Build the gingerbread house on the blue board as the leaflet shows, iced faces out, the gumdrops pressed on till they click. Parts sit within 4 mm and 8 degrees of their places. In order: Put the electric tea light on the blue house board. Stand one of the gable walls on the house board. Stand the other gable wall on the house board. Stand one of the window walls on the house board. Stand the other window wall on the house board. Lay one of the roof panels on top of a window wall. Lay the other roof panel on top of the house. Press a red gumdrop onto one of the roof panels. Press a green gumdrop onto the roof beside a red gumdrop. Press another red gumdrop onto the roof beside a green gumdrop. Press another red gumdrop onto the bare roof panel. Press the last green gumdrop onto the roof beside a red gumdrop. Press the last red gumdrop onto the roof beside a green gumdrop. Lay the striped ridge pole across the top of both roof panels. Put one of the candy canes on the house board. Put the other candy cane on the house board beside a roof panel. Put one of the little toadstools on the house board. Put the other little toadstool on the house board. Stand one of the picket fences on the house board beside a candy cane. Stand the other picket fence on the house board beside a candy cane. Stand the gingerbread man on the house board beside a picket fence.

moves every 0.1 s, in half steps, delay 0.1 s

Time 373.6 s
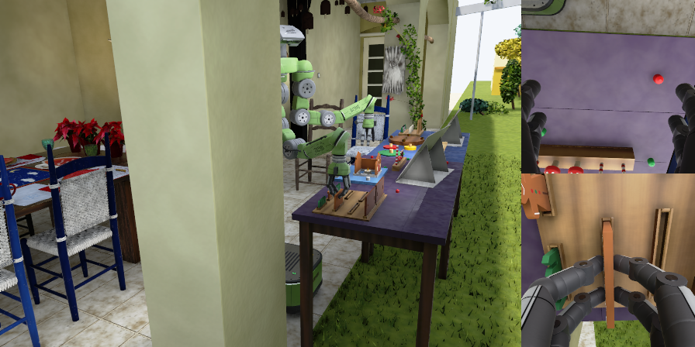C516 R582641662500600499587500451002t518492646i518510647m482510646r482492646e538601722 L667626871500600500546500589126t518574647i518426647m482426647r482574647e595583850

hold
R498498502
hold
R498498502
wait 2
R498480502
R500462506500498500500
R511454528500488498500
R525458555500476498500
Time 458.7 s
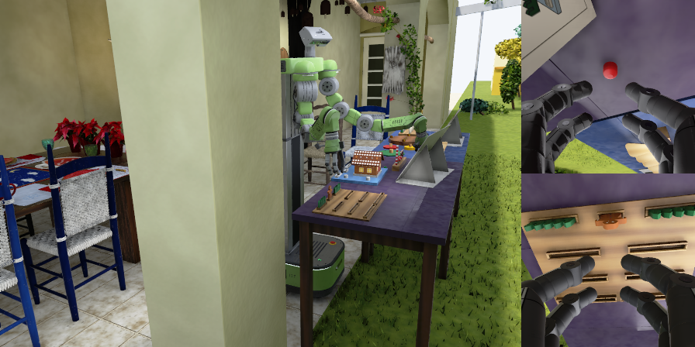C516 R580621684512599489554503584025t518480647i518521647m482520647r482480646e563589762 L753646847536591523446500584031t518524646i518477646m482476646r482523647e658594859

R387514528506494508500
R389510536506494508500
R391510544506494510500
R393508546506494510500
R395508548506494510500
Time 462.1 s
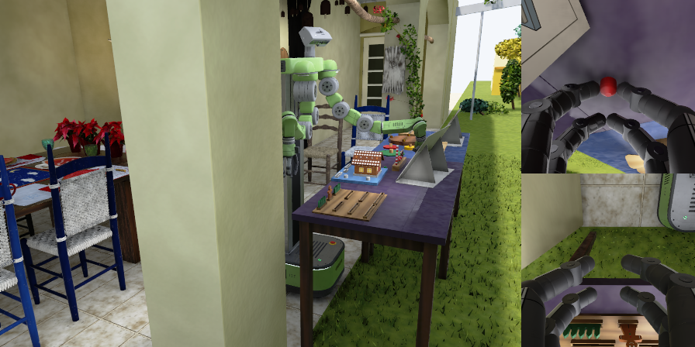C516 R530627701500600499546501589025t518480647i518521647m482520647r482480646e552587772 L753653847536591523446500584016t518516646i518484647m482491646r482506647e658595859

Lt500497499i500504499m500504498r500496498
Lt500493497i500510496m500509495r500489495
Lt500492498i500512496m500510495r500488495
Lt500493498r500489495
Li500510497
hold
L500500502
hold
L500496502
L498478502
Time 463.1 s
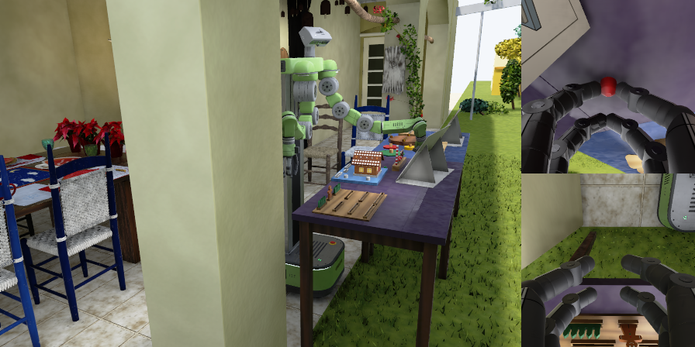C516 R530627701500600499546501589025t518480647i518521647m482520647r482480646e552587772 L753653847535591523446500584012t518514646i518486646m482493646r482504646e658595859

L494456500
L486426494502502498500
L478404488504506498500t500492496i500512495m500512494r500487493
L472390483504508500500t500490496i500514494m500514493r500485492
L468390481504508500500t500489495i500516493m500517492r500483491
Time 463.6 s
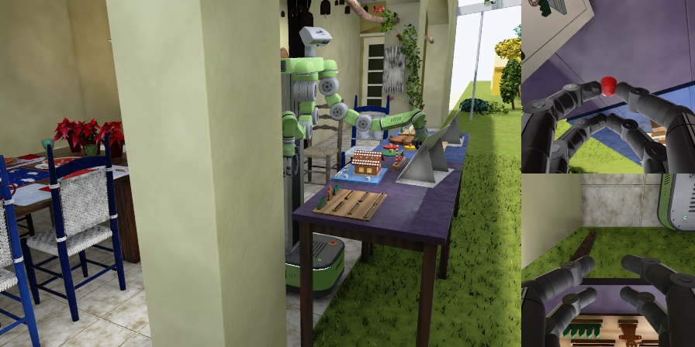C516 R530627701500600499546501589025t518480647i518521647m482520647r482480646e552587772 L750637845537590523449499586011t518513646i518486646m482493646r482504646e656594859

L459398473506510500500t500488495i500518492m500519491r500481490
L445410463510516500500t500486494i500520490m500521489r500479488
L427428454512520500500i500521490m500521488r500478487
L415444448514522500500t500485493m500522488
L407460444516522500500i500521490
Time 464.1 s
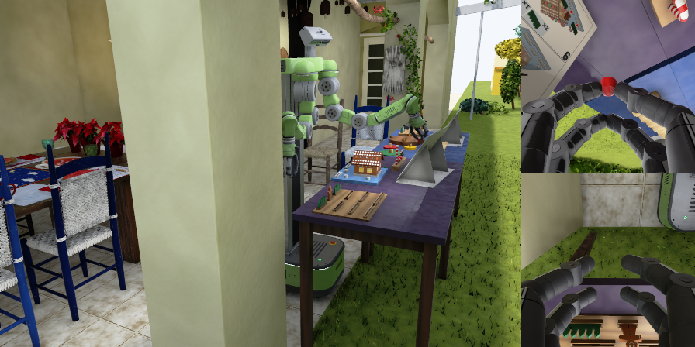C516 R530627701500600499546501589025t518480647i518521647m482520647r482480646e552587772 L739615838541588524459495591010t518513646i518487646m482493646r482504646e650590855

L403474440516524500500
L401486438516524502500
L401494438516524502500
L403498440518524500500
L401502440518524500500
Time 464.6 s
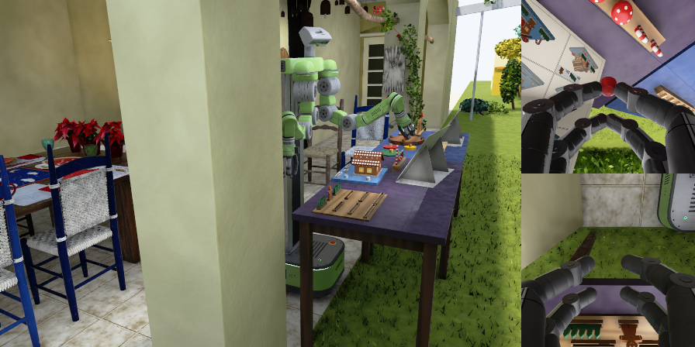C516 R530627701500600499546501589025t518480647i518521647m482520647r482480646e552587772 L712609820547584526481481596010t518513646i518487646m482494646r482504646e634591851

L401502440518524500500
L399502438518524500500
L401502438520524500500
L401502440520524502500
L401502440520524502500
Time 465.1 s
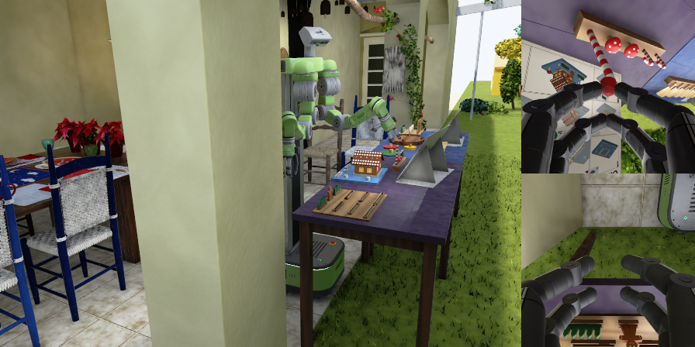C516 R530627701500600499546501589025t518480647i518521647m482520647r482480646e552587772 L687609804554579529502465594010t518513646i518487646m482494646r482504646e621590849

L401502440518522500500
L401504438518522500500
L401504438520522502500t500488495i500518493m500518491r500481490
L401504440520522502500t500486494i500520491m500520489r500479488
L401504440518522502500t500488495i500518493m500518491r500481490
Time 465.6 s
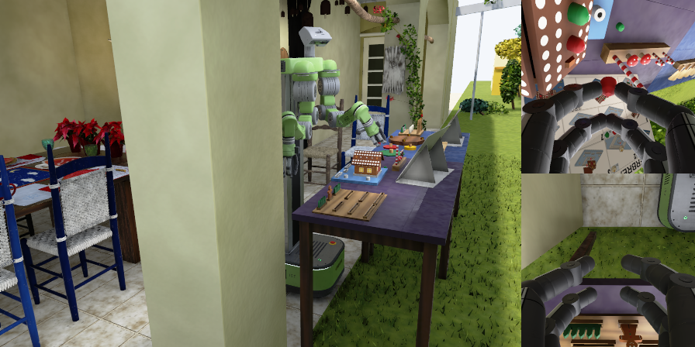C516 R530627701500600499546501589025t518480647i518521647m482520647r482480646e552587772 L662610787559574531520449584010t518513646i518487646m482494646r482504646e612584842

L403508442518520502500t500486494i500520491m500521489r500479488
L403514442518518500500t500485493i500521490m500522488r500478487
L409526446516516500500e463460447
L419538454510512502500e465478453
L448546479504508502500e478506478
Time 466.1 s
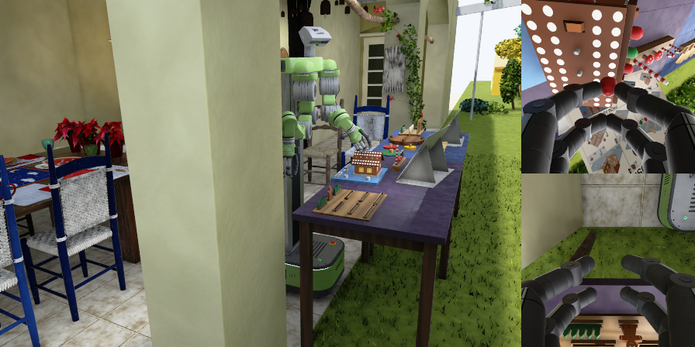C516 R530627701500600499546501589025t518480647i518521647m482520647r482480646e552587772 L638614772564569533532436570010t518513646i518487646m482494646r482504646e603574830

Re500502498 L480548504502504502500e492530500
L500530512
Lt500490496i500515494m500515493r500484492
Lt500494498i500509497m500510496r500490496
hold
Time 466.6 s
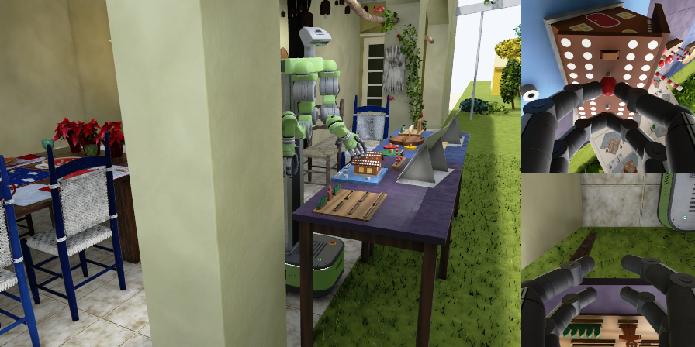C516 R530627701500600499546501589025t518480647i518521647m482520647r482480646e552587772 L634622771564569533535436568010t518513646i518487646m482493646r482504646e600577828

Lr500489495
hold
L500500504
L502502506498500502500
L504506508
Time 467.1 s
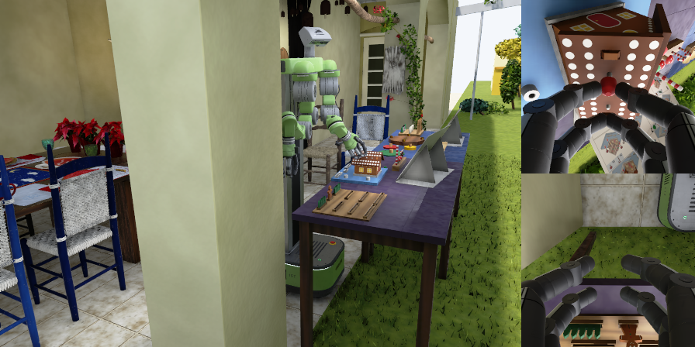C516 R530627701500600499546501589025t518480647i518521647m482520647r482480646e552587772 L634622771564569533535436568011t518513646i518486647m482493646r482504647e600577828

L504506508
L502508510
L502508510
L502506508
Lt500492497i500511496m500511495r500488494
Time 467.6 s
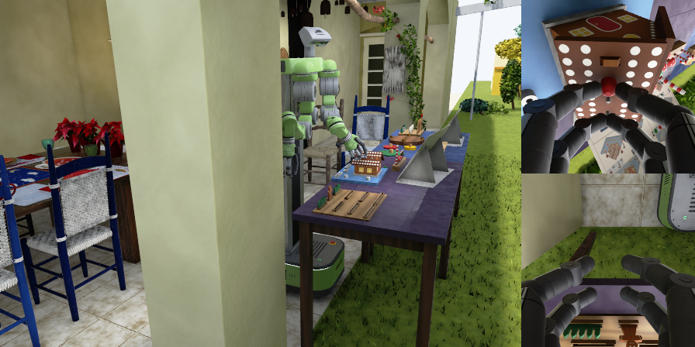C516 R530627701500600499546501589025t518480647i518521647m482520647r482480646e552587772 L635624773564570532535436569011t518513646i518486647m482493646r482504647e601579830

Lt500493497i500510496m500510495r500489495
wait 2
L500500504t500489495i500515493m500516492r500483491
L502504506502498500500t501485493i500521490m500522488r500478487
L504508508t501484493i500522490r500477487
L506510510t500483492i500524488m500525486r500475485
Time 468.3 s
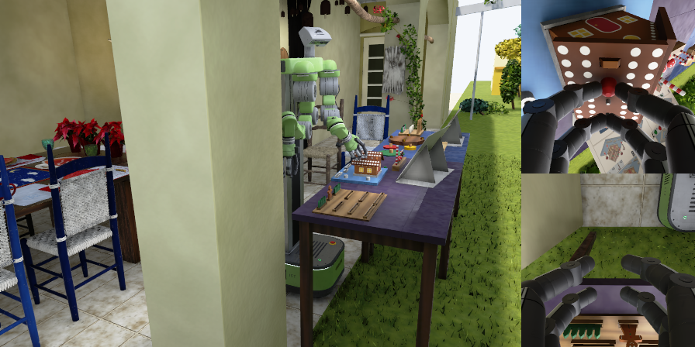C516 R530627701500600499546501589025t518480647i518521647m482520647r482480646e552587772 L635624773564570533535436568010t518513646i518487646m482493646r482504646e601580830

L506512512t500480490i500528485m500529483r500471482
L506516514t500477488i500532482m500533479r500468478e502502506
L508518516t501474485i500536478m500536474r500464473e502502508
L510520516t501471483i500539475m500539471r500461469
L510524518t501469480i500543469m500542466r500458464
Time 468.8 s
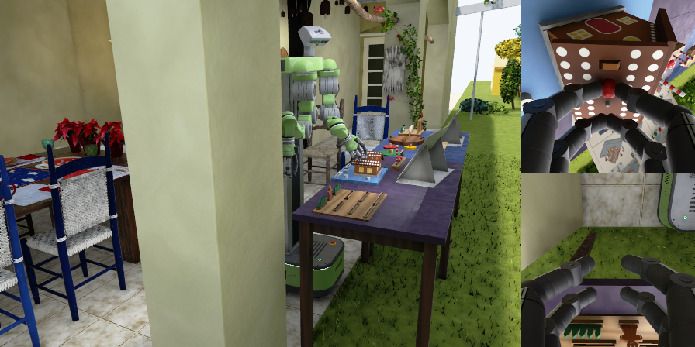C516 R529627701501600499546501589025t518480647i518521647m482520647r482480646e552586772 L635625774563570533535436569009t518512646i518487645m482494646r482503646e601579830

L502500502500500500500t500469481i500543470
hold
L504502504i500542470
hold
hold
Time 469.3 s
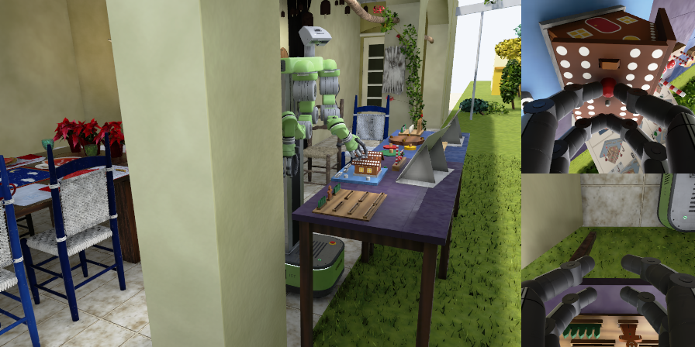C516 R530627701500600499546501589025t518480647i518521647m482520647r482480646e552586772 L635625773563570533535436569008t518511645i518488645m482494646r482503646e601578830

hold
Lt501471483i500541472m500540469r500460467
L500502504t500485493i500522489m500522488r500478487
Lt500501500i500501500m500501500r500499500
Li500499500m500499500r500501500
L500498502t500501500i500499500m500499500r500501500
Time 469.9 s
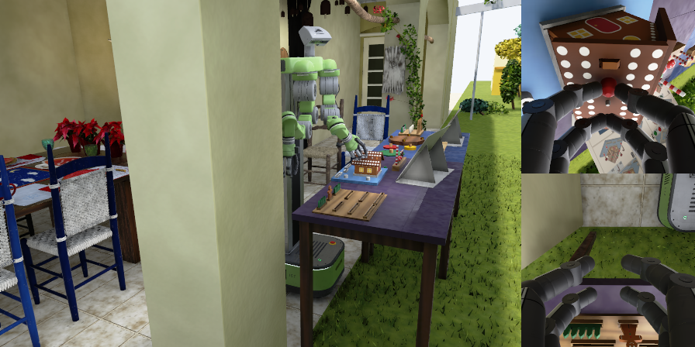C516 R530627701500600499546501589025t518480647i518521647m482520647r482480646e552586772 L635625773563570533535436569011t518513645i518486646m482493646r482504647e601578830

L496482494t500501499i500499499m500499499r500501499
L496462488t500502499i500498499m500498499r500502499
L518442508494500502500t500507501i500493500m500489500r500511500
L547436541488500506500i500494501r500514500
L570448570482500508500t501504502i500496502m500491501
